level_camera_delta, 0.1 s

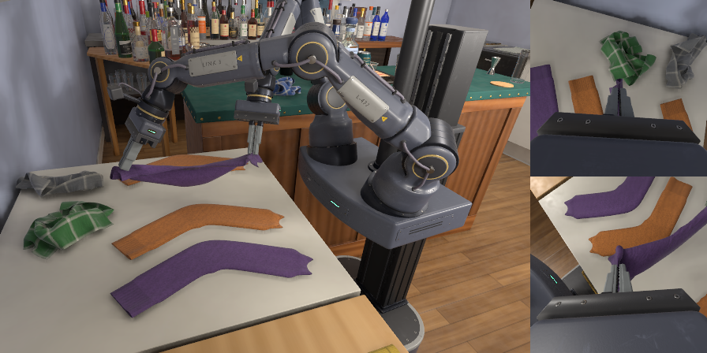R -14 374 802, -8 88 -47, -98 0 17, 3. L -303 374 699, -46 85 -26, -50 0 87, 3. Base. Camera 1301, 2 49 87, 100 -4 0

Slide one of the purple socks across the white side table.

R502500492500500500497 L502500491500500500497 B500500500
